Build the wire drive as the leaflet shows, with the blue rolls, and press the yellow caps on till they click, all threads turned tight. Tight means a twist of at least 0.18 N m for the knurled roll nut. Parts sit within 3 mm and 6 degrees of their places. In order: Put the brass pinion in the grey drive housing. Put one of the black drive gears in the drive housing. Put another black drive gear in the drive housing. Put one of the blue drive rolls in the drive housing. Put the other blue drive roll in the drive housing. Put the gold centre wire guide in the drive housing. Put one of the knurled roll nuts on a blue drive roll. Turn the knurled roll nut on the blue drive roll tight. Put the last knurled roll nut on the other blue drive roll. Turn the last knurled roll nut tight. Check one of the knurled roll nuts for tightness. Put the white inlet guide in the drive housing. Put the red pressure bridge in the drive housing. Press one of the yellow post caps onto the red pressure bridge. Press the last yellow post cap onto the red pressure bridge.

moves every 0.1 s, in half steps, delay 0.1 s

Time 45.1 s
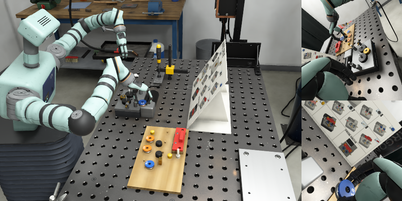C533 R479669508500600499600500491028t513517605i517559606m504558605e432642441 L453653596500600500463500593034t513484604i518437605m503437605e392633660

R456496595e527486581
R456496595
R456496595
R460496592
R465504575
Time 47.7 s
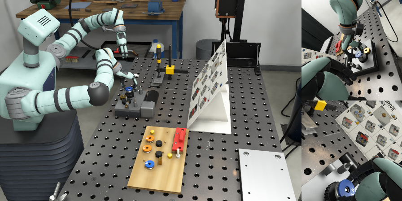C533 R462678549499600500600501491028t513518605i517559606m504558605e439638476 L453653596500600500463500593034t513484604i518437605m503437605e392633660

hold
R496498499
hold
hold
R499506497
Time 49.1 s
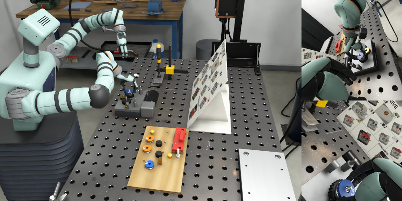C533 R462682549499600500600501491030t513516605i518560606m504558605e439641476 L453653596500600500463500593034t513484604i518437605m503437605e392633660

R498464495t500498500i500502500m500503500
R501444485t500495500i500506500m500506500e497474490
R505434468500502500500t500493500i500508500m500509500e496470475
R512456436500506500500t500496500e495482447
R517484409500508500500e493500423
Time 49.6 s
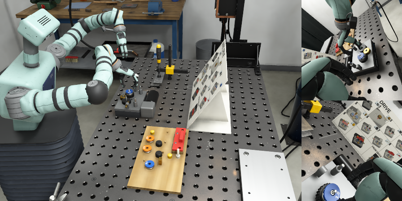C533 R463671546499600501600501490042t513511605i518566606m504565605e439634473 L453653596500600499463500593034t513484604i518437605m503437605e392632660

R522496395500508500500t499500500e488512413
R522498395500508500500e483514416
R519498397498510499500e478516418
R519496397498510499500e473518421
R521496397497510501500e468520421
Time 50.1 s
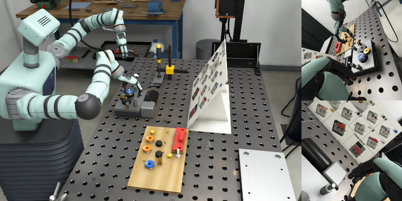C533 R469669519500600501598500482047t513509605i518569606m504569605e434636449 L453653596500600499463500593034t513484604i518437605m503437605e392633660

R521498397497510501500e466518429
R521498397498508499500
R521498397500508500500
R519498397500510500500
R518496398498510499500
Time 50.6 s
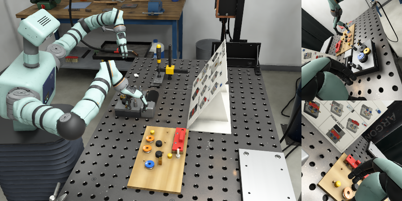C533 R475669491500600501597500474047t512509605i518569606m504569605e423640428 L453653596500600499463500593034t513484604i518437605m503437605e392633660

R520496399498510499500
R520498399500508500500
R520498399498508499500
R520498401498510499500
R519508409498508499500
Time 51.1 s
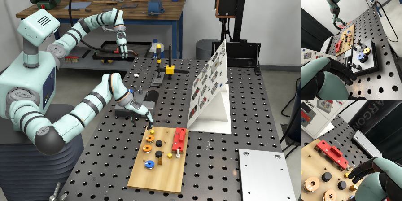C533 R481669462500600500594500466047t512509605i518569606m504569605e410641415 L453653596500600500463500593034t513484604i518437605m503437605e392633660

R515522421498506499500
R512534436
R508542452
R506544464e490528492
R502538475
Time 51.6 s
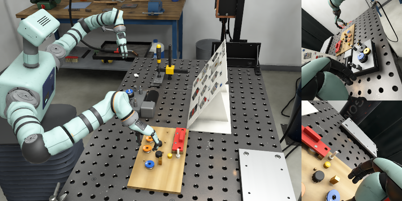C533 R486677442499600500592500462047t512509605i518569606m504569605e402644410 L453653596500600500463500593034t513484604i518437605m503437605e392633660

R500520487
hold
R497498501
hold
hold
hold
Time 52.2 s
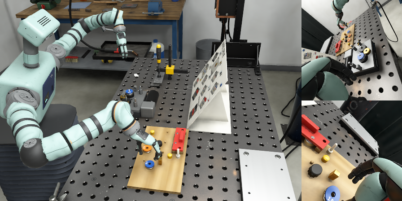C533 R487683439500600499592500462047t512509605i518569606m504569605e401647409 L453653596500600500463500593034t513484604i518437605m503437605e392633660

hold
R499496504
hold
hold
hold
R499514497503502499500
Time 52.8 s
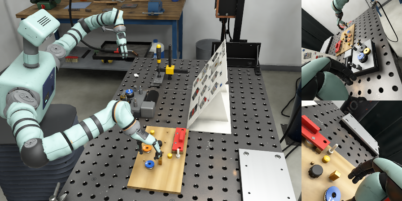C533 R487682439500600499592500462047t512509605i518569606m504569605e401647409 L453653596500600500463500593034t513484604i518437605m503437605e392633660

R498532495
R497536497
R498536499
R498534499
R498530499
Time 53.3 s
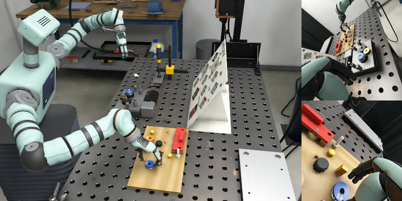C533 R487692438500600500592500461047t512509605i518569606m504569605e401650408 L453653596500600500463500593034t513484604i518437605m503437605e392633660

R497516501
hold
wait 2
Rt500505500i500496500m500495500
hold
Ri500495500m500495500
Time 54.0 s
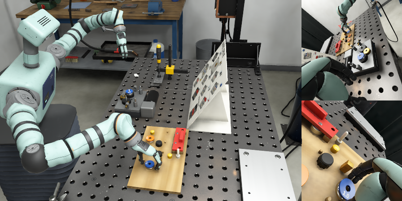C533 R487695438500600500592500461045t512510605i518568606m504568605e400652408 L453653596500600500463500593034t513484604i518437605m503437605e392633660

Rt500504500i500494500m500495500
Rt500505500i500494500m500495500
Ri500493500m500495500
Rt500500499i500498500m500495500
Ri500499499m500495500
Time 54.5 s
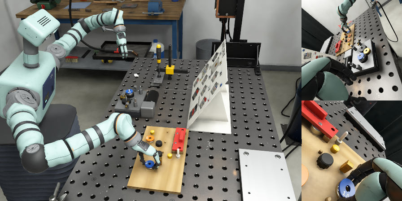C533 R487695438500600500592500461032t513516605i518561606m504560605e400652408 L453653596500600500463500593034t513484604i518437605m503437605e392633660

Rt500506499i500494499m500499500
Rt501514498i500490498m500499499
Rt501518497i500489498m500498499
Rm500497499
R497486501t501515497m500496498
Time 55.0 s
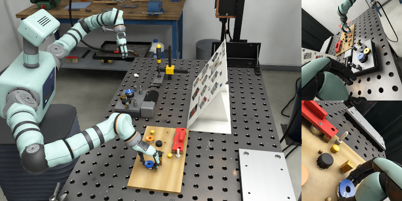C533 R487695438500600500592500461029t512517604i518559606m504558605e400652408 L453653596500600500463500593034t513484604i518437605m503437605e392633660

R497466501i499489497
R496444511t502515497m500495498
R489426530
R484418545t502518496i499488497
R483416555t502520495i499487496m500494498
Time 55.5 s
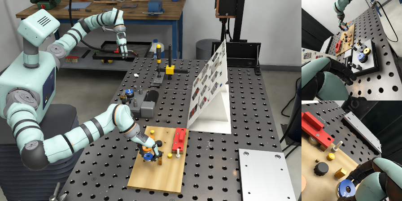C533 R486684442500600500592500461028t512517605i518558606m504558605e402648409 L453653595500600500463500593034t513484604i518437605m503437605e392633660

R478428569500498500500i499486496
R473450584
R472472594500498500500
R470488598499496502500
R470494600499496502500
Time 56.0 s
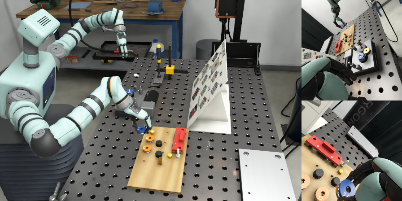C533 R480669462501600500592499462028t512518605i518558606m503558605e410642415 L453653596500600500463500593034t513484604i518437605m503437605e392633660

R469496601500496500500
R469496601502496501500
R468496599502496501500
R468496599500496500500
R468496597500496500500
